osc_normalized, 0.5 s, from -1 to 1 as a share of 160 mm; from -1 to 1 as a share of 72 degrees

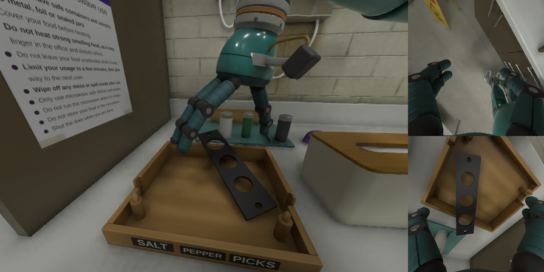R 341 -210 973, 9 12 -99, 5 99 12, 126, tips 0 -91 135, 12 90 137, -12 90 137. L 301 379 1113, 26 7 -96, 18 -98 -2, 90, tips 0 54 145, 12 -53 146, -12 -53 147. Base. Head -34 24. Camera 185 -52 1073, 76 -51 -41, -56 -83 0

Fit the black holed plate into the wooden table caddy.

[0.077, -0.029, 0.006, 0.020, -0.024, -0.427, -0.99, 0.000, 0.000, 0.000, 0.000, 0.000, 0.000, 0.000, 0.000, 0.000, 0.000, 0.000, 0.000, 0.000, 0.000, 0.000, -0.43, 0.000, 0.000, 0.000, 0.000, 0.000, 0.000, 0.000, 0.000, 0.000, 0.000, 0.000, 0.000, 0.000, 0.000]
